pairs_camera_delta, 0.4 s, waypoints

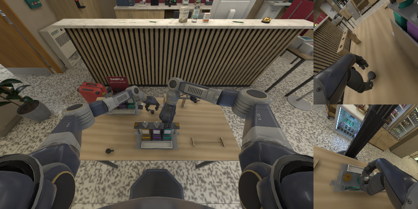R 71 113 624, 0 61 79, -35 74 -57, 28, tips 14 24 124, 24 66 125, 6 68 125, -10 43 56, -22 42 51. L -36 37 816, 0 61 79, -97 20 -16, 48, tips 15 -15 124, 24 -78 126, 7 -78 126, -10 -40 66, -21 -39 59. Base. Head 0 52. Camera 720, 0 -61 -79

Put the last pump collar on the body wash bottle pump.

R: position x=+0 y=+0 z=+1 rotation rx=-0.3 ry=+33.5 rz=+42.7 grip=-15 thumb thumb_x=+3 thumb_y=+25 thumb_z=-8 index index_x=-2 index_y=-12 index_z=-4 middle middle_x=+0 middle_y=-14 middle_z=-5 ring ring_x=+0 ring_y=+0 ring_z=+0 little little_x=+0 little_y=+0 little_z=+0 | L: position x=+1 y=+0 z=+0 rotation rx=+0.0 ry=-0.1 rz=+0.1 grip=+1 thumb thumb_x=+0 thumb_y=+0 thumb_z=+0 index index_x=+0 index_y=-1 index_z=+0 ring ring_x=+0 ring_y=-1 ring_z=-1 little little_x=+0 little_y=+0 little_z=+0 | base forward=+0 left=+0 turn_left=+0.0
